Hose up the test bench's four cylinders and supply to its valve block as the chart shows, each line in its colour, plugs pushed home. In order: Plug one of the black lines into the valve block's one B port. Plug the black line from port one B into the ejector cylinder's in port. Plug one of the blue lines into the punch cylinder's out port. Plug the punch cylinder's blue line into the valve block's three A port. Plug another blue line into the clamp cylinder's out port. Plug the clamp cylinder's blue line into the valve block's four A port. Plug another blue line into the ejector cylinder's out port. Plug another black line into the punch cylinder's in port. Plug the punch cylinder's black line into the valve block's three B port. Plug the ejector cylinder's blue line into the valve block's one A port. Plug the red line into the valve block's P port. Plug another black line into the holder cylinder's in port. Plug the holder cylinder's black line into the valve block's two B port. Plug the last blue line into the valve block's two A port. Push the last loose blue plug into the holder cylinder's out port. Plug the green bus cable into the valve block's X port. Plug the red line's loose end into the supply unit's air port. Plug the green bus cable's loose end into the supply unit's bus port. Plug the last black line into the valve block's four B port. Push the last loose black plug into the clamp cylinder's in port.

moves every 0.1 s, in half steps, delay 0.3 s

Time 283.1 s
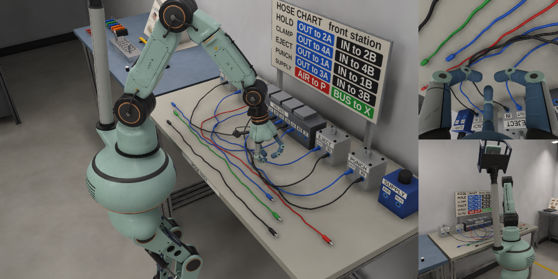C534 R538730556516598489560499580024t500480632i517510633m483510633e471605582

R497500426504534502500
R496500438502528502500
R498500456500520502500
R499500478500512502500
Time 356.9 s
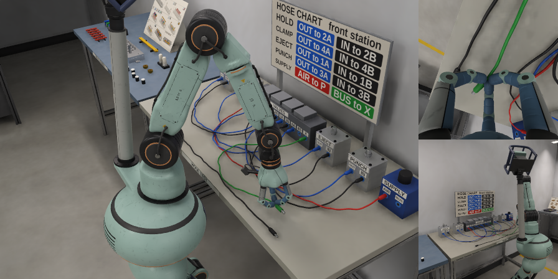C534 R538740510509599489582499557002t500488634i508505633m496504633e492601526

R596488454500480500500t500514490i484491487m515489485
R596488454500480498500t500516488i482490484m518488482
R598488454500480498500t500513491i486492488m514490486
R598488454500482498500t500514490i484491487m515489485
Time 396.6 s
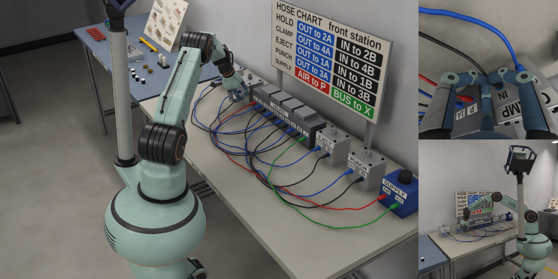C534 R520740687533593516556467576000t500492632i510502632m495499632e481642602

Rt500522480m529487466
Rt500516488i477490480m523490478
R498498498t500494504i498502501m500503501
R496498498t500474510i521515510m475518510
R494496496t500469510i526519510m468522510
R490476492t500470506i527519507
R487452483t500487502i512508502m487509502
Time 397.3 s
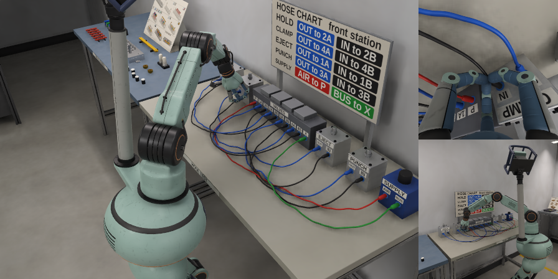C534 R520740687533593516557467576001t500491633i511502634m494500633e481642602

R494446456500508500500t500497500i503502500m496503500
R507454424500518500500i499499500
R518464405500524500500
R524476397498526502500i499499500
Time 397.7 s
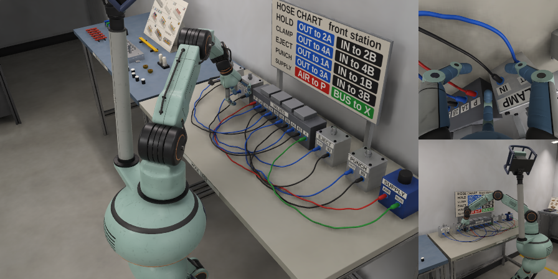C534 R518736685533593516556467576065t500459643i536521644m466519643e479637600

R526480393498524502500
R526482395498524500500
R526482395498526500500
R526482397498526500500
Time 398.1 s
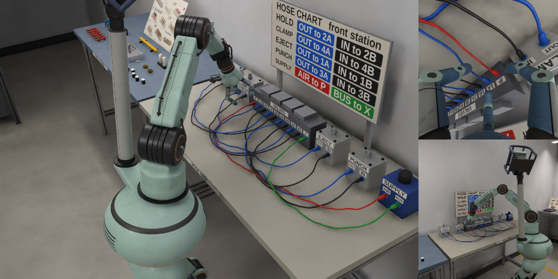C534 R520727668535593512566467567067t500459643i536521644m464521643e480622588

R528482397498526500500
R528482395498526500500
R526482395498524500500
R526482395498524500500
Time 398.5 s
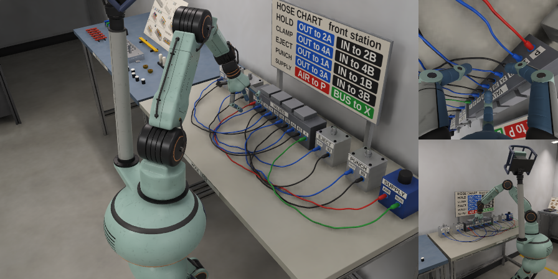C534 R527722642536593505579467552067t500459643i536521644m464521643e481612574

R526482397498526500500
R526482399498526500500
R526482399498524500500
R526482395498524500500
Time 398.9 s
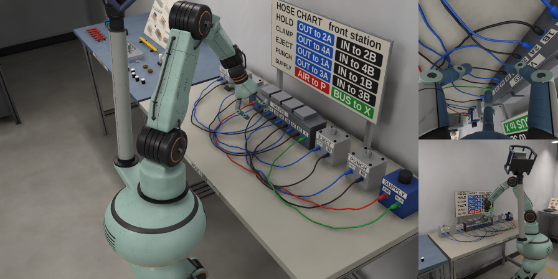C534 R533719619536593498587467537067t500459643i536521644m464521643e480604561

R526482395498526500500
R526482399498526500500
R526482399498524500500
R526482397498524500500
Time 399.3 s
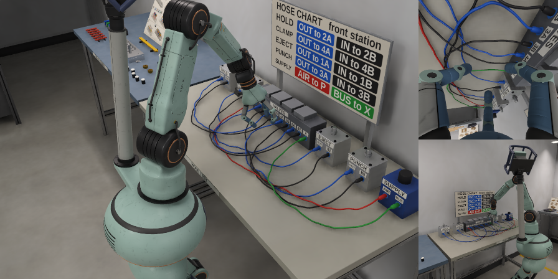C534 R539715596535593491592467520067t500459643i536521644m464521643e478599549

R526482397498526500500
R528484395498526500500
R528488397498524500500
R528492397498524500500
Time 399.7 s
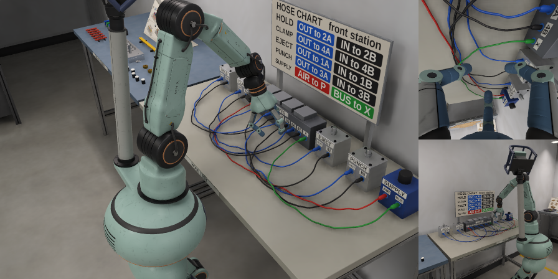C534 R545711573532593485595468503067t500459643i536521644m464521643e474596539

R528494399498524500500
R528496397498524500500
R523498413498520500500
R519500435498516498500
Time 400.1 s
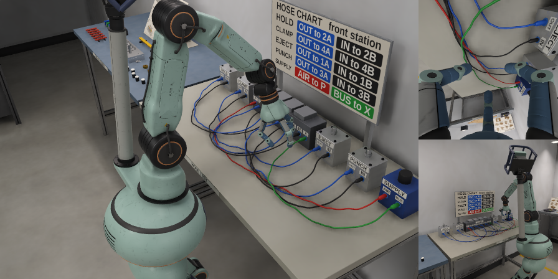C534 R550708550529593479594468485067t500459643i536521644m464521643e472595534

R511500464498510498500
R505500486
hold
hold
